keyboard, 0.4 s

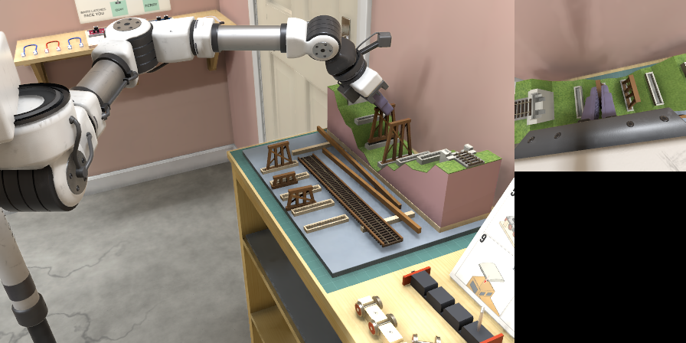R 238 456 987, 60 77 22, 35 -1 -94, 7. Camera 589, -4 52 86, 100 7 0

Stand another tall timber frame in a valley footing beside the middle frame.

> f8 x1
